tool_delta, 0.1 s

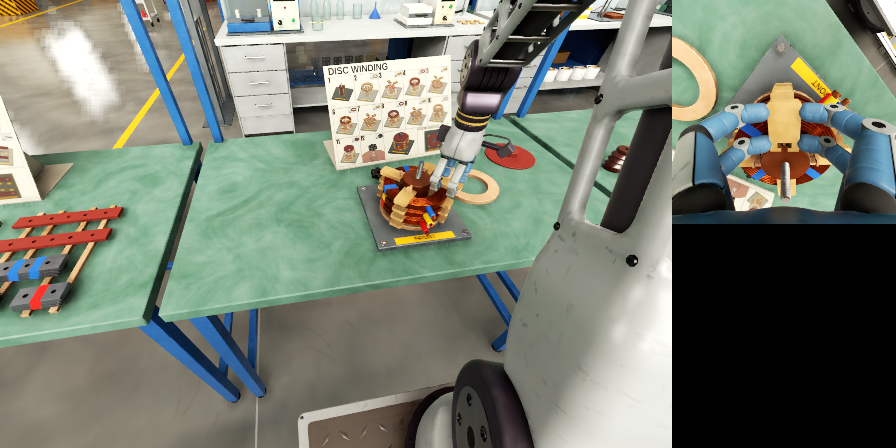R 259 399 505, 1 100 -1, -59 0 -80, 27, tips 19 -21 130, 18 22 129, -18 21 129, -18 -21 129. Base. Camera 1374, 0 72 69, 100 0 0

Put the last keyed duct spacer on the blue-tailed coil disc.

R494500505500499498485t500507497i500487494m500489496r500512494 B500500500
